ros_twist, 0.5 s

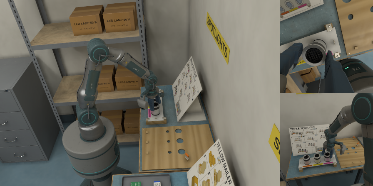R 432 114 92, -1 1 -100, -62 -78 0, 67. Base. Camera 389 -1159 1183, -2 80 -60, 99 -5 -10

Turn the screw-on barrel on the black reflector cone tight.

twist: {linear: {x: 0.027, y: -0.006, z: 0.000}, angular: {x: 0.01, y: -0.01, z: 0.89}}
gripper: {position: 0.027}
cmd_vel: {linear: {x: 0.000, y: 0.000}, angular: {z: 0.000}}
